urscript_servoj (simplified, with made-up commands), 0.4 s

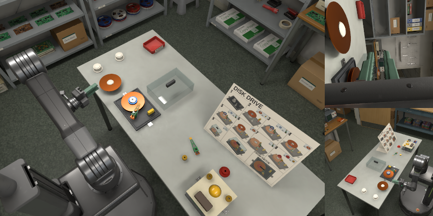R joints -91 57 120 -98 90 88, 263 403 127, 99 16 0, 0 0 100, 16. Torso joints 492. Base. Camera 81 -389 1100, 33 41 -85, 79 -62 1
servoj([-1.5915, 0.9994, 2.0976, -1.7135, 1.5642, 1.5311])
rq_move(219)
set_torso([0.492])
set_base([0.000, 0.000, 0.0000])

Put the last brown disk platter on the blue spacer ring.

servoj([-1.5825, 1.1659, 1.9794, -1.7224, 1.5711, 1.5788])
set_base([0.000, 0.000, -0.0001])
